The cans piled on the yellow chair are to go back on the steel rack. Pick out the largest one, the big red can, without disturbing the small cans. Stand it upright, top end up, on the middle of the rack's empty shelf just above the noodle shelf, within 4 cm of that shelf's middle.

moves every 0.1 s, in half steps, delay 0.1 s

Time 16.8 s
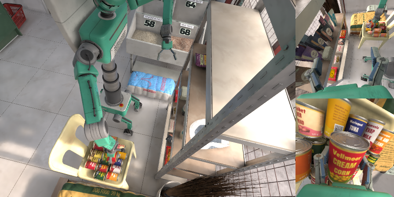C557 R460825321492599485489484402074e454688324 L555706471508562422401500490116e544634589

hold
R499476502
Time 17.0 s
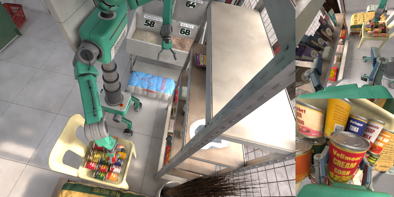C557 R460825321492599485489484402074e454688324 L555706471508562422401500490116e544634589

R500452500
R504424501
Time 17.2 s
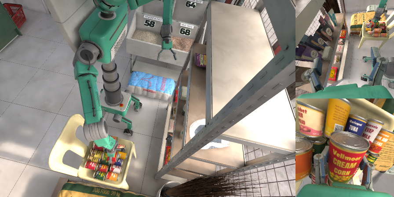C557 R460823321493599485489484402074e454687324 L555706471508562422401500490116e544634589

R507404503501500498500
R519394505501500485500
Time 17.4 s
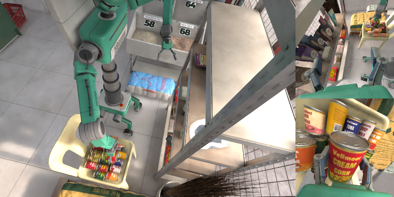C557 R461812321493599485489484402074e449676319 L555706471508562422401500490116e544634589

R527396508502500473500
R535402509501502464500
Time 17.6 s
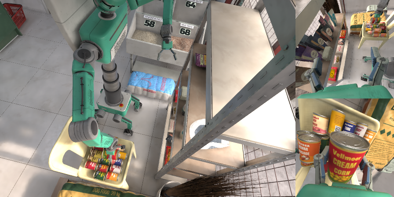C557 R463802322502599485488486402074e438668316 L555706471508562422401500490116e544634589

R543404510500502460500
R550402510500500460500
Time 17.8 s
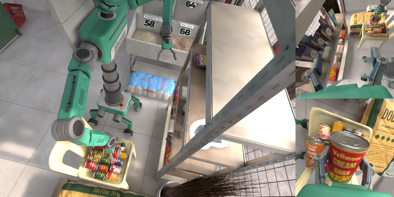C557 R467795322512598486486487402074e431665315 L555706471508562422401500490116e544634589

R553400512500500460500
R557396513500500461500
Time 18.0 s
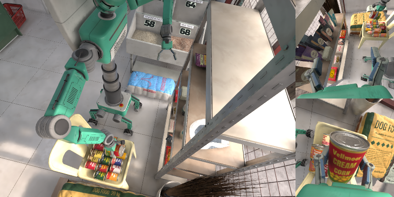C557 R472785323526595486484490402074e416663316 L555706471508562422401500490116e544634589

R559394514500500461500e408502527
R558394516500500466500
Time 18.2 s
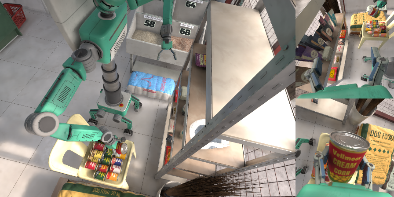C557 R478775324539591486483492402074e404663319 L555706471508562422401500490116e544634589

R555394519500500472500
R557392519501498481500
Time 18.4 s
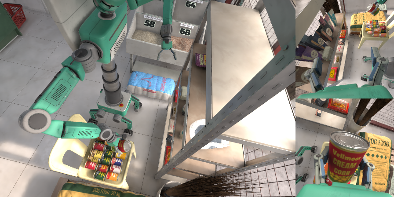C557 R484765326549586486482494402074e396662322 L555706471508562422401500490116e544634589

R557390519502494488500
R554392520503490493500
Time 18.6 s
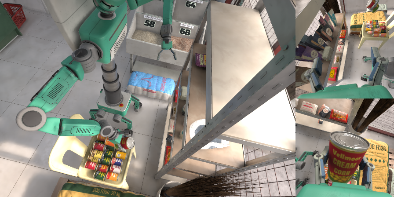C557 R490754327554583486483495402074e391662324 L555706471508562422401500490116e544634589

R551392523503488493500
R549390523504488495500
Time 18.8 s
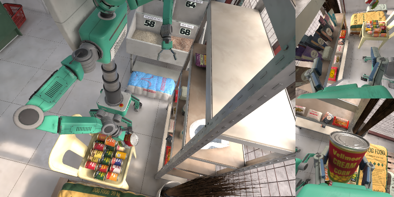C557 R495743329556582490486497401074e390661324 L555706471508562422401500490116e544634589

R547390524504488495500
R547388524504488495500
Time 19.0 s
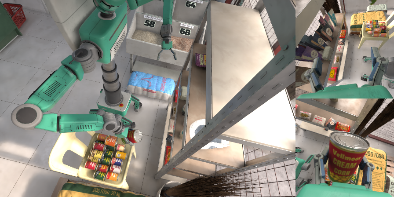C557 R500732331558581493490498400074e390660324 L555706471508562422401500490116e544634589

R546388526502486494500
R544388525502486494500
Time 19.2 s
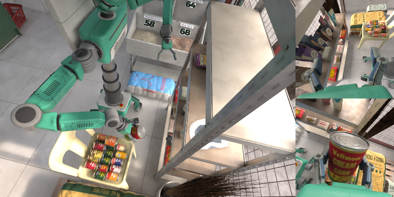C557 R505721334559580497495500400074e391659324 L555706471508562422401500490116e544634589

R541388526504488495500
R541388526504488495500
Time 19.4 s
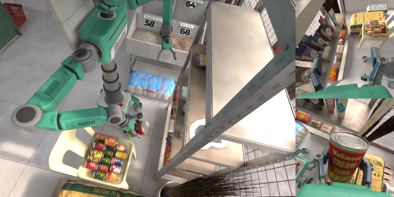C557 R510710336561579501500501400074e393659323 L555706471508562422401500490116e544634589

R540386526502488494500
R539386527503490493500
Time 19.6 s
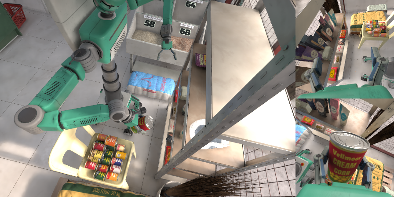C557 R514699338562578504504502400074e396659321 L555706471508562422401500490116e544634589

R536386529501492492500
R536386530500494487500
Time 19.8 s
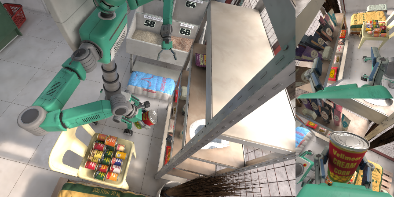C557 R518688341564577507508503400074e400658320 L555706471508562422401500490116e544634589

R536386530502494484500
R533386532503494482500
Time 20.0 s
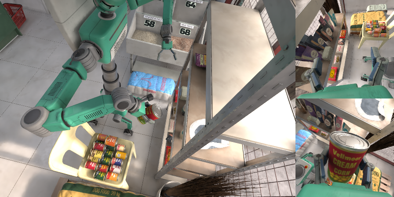C557 R523674344568573509510503401074e407656318 L555706471508562422401500490116e544634589

R533384532501496481500
R532384534501496479500
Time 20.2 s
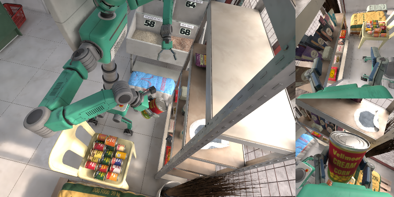C557 R527663347572568511512503401074e411654317 L555706471508562422401500490116e544634589

R532386535501496479500
R532386535502496477500
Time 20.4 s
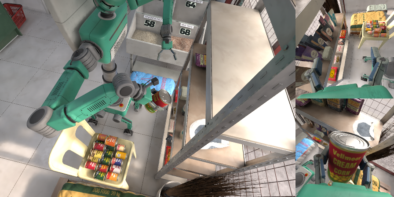C557 R529654350576564512514503401074e414652316 L555706471508562422401500490116e544634589

R532384535502496477500
R531386537503496475500e552474498
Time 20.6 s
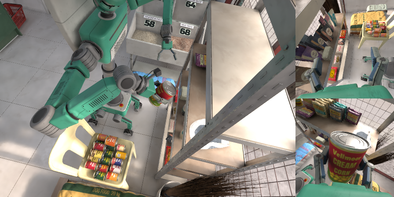C557 R533643353580558514515502401074e418649316 L555706471508562422401500490116e544634589

R532386540503496475500e549472499
R533392542505496476500e552468503
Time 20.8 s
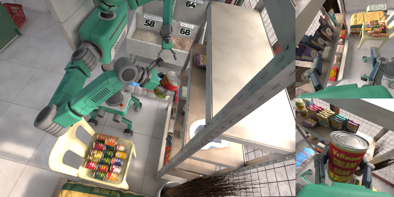C557 R536632357585551515517502401074e423646316 L555706471508562422401500490116e544634589

R534388545504498474500e552464505
R537392548504498474500
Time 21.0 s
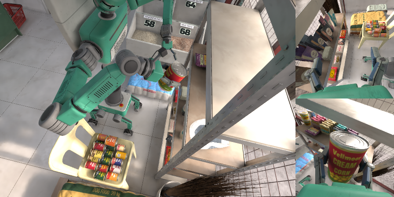C557 R540621361588544517518502402074e429642316 L555706471508562422401500490116e544634589

R541392550504496472500
R546400554504496472500
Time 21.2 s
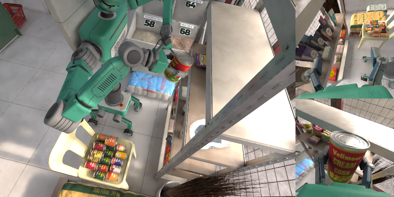C557 R545610365592535519519502402074e434638317 L555706471508562422401500490116e544634589

R554408556504498472500
R563422560504498472500
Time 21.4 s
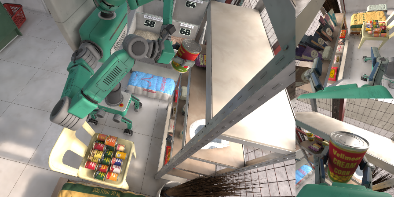C557 R550601370594526520521501402074e440634318 L555706471508562422401500490116e544634589

R572440559504498474500
R574466553503500482500
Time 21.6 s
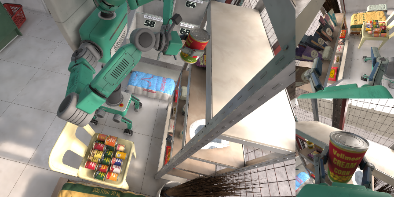C557 R557593376596516521522501402074e447630320 L555706471508562422401500490116e544634589

R571484544e573488527
R563496532
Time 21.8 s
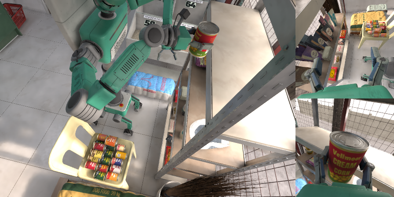C557 R567590382597511521522500402074e458627324 L555706471508562422401500490116e544634589

R552500522
R527498512
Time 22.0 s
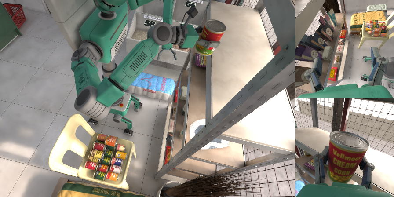C557 R572591384597511521522500402074e461627326 L555706471508562422401500490116e544634589

hold
hold
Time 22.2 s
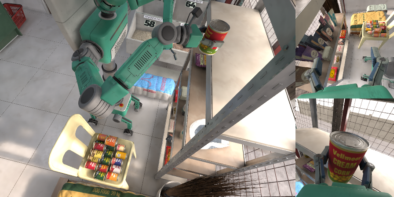C557 R575591385597511521521500402074e464626327 L555706471508562422401500490116e544634589

hold
hold
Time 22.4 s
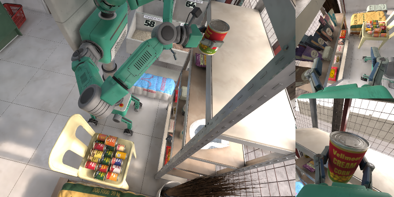C557 R574591385597510521521500402074e464626327 L555706471508562422401500490116e544634589

hold
hold
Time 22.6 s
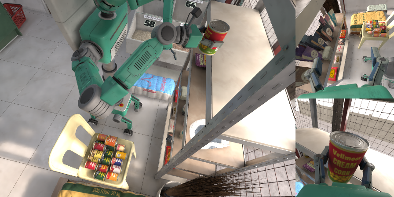C557 R574591385597511521521500402074e464626327 L555706471508562422401500490116e544634589

R495496502
hold
hold
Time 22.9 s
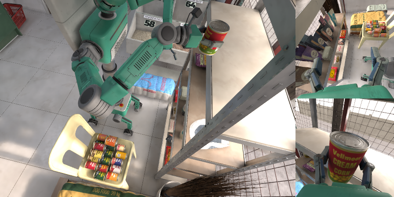C557 R574591385597511521521500402074e464626327 L555706471508562422401500490116e544634589

hold
R529496513
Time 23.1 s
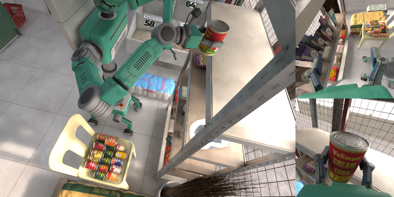C557 R574591385597511521521500402074e464626327 L555706471508562422401500490116e544634589

R562496521
R591498530
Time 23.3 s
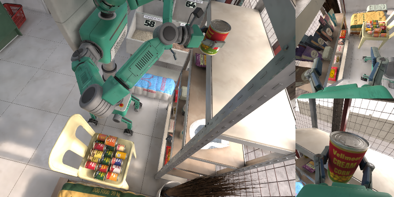C557 R578591386597511521522500402074e466626328 L555706471508562422401500490116e544634589

R599496531499500497500
R599496533
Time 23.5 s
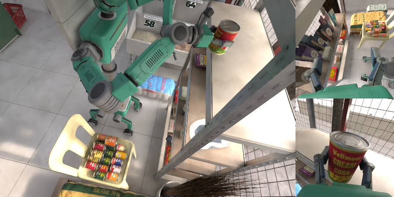C557 R588592388597511522522500402074e472625332 L555706471508562422401500490116e544634589

R596498530
R592500528498500499500
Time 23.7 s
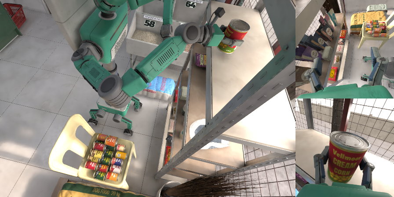C557 R599592391597511522522500402074e480623337 L555706471508562422401500490116e544634589

R586502526e570504565
R574502524
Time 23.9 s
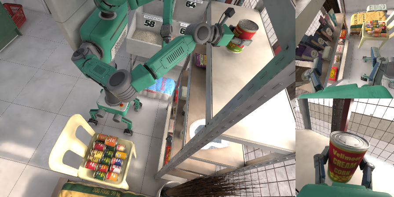C557 R609593394597511522522499402074e487622343 L555706471508562422401500490116e544634589

R565506520
R549512516
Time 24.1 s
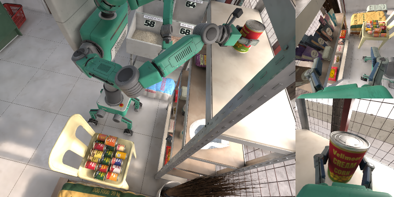C557 R617594396597511522522499402074e493623349 L555706471508562422401500490116e544634589

R536522513
R519526507
